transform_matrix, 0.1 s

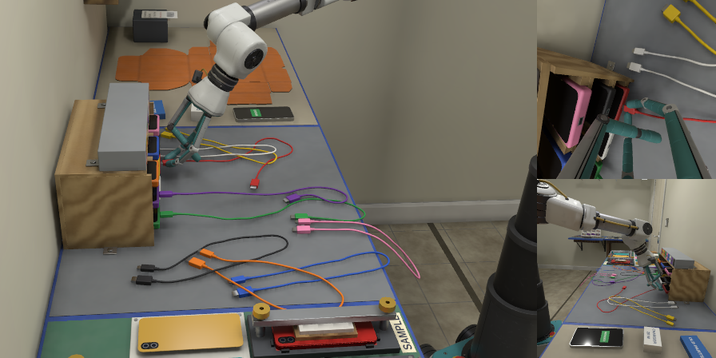R 678 -456 890, 51 -18 -84, -70 48 -52, 38, tips 0 53 155, 11 1 198, -8 8 197. Base. Camera 1139 751 1596, -44 -74 -50, -87 48 5
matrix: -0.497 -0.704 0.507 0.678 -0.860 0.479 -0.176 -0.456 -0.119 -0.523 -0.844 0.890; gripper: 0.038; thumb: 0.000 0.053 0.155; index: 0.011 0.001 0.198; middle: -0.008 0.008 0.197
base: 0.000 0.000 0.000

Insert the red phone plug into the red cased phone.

matrix: -0.496 -0.704 0.509 0.680 -0.860 0.479 -0.175 -0.453 -0.121 -0.524 -0.843 0.892; gripper: 0.022; thumb: 0.000 0.053 0.154; index: -0.005 0.000 0.193; middle: 0.006 0.001 0.192
